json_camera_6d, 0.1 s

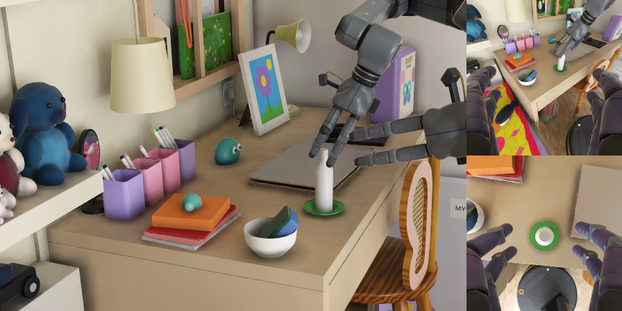R 221 -18 1612, -38 83 41, 31 -31 90, 100, tips 22 -60 176, 22 59 176, -22 59 176, -22 -59 176. L 288 -26 1171, -41 10 91, 89 -15 42, 151, tips 22 88 176, 22 -88 176, -22 -88 176, -22 88 176. Camera 649, -4 -95 -31
{"right": {"position": [0.221, -0.018, 1.612], "rotation": [-0.871, -0.471, 0.140, 0.311, -0.306, 0.900], "gripper": 0.100, "thumb": [0.022, -0.060, 0.176], "index": [0.022, 0.059, 0.176], "middle": [-0.022, 0.059, 0.176], "ring": [-0.022, -0.059, 0.176]}, "left": {"position": [0.288, -0.026, 1.171], "rotation": [-0.181, -0.983, 0.024, 0.895, -0.155, 0.419], "gripper": 0.151, "thumb": [0.022, 0.088, 0.176], "index": [0.022, -0.088, 0.176], "middle": [-0.022, -0.088, 0.176], "ring": [-0.022, 0.088, 0.176]}}

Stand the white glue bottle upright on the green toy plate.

{"right": {"position": [0.234, -0.054, 1.595], "rotation": [-0.872, -0.468, 0.141, 0.311, -0.308, 0.899], "gripper": 0.100, "thumb": [0.022, -0.060, 0.176], "index": [0.022, 0.059, 0.175], "middle": [-0.022, 0.059, 0.176], "ring": [-0.022, -0.059, 0.176]}, "left": {"position": [0.288, -0.026, 1.171], "rotation": [-0.181, -0.983, 0.024, 0.895, -0.155, 0.419], "gripper": 0.151, "thumb": [0.022, 0.088, 0.176], "index": [0.022, -0.088, 0.176], "middle": [-0.022, -0.088, 0.176], "ring": [-0.022, 0.088, 0.176]}}
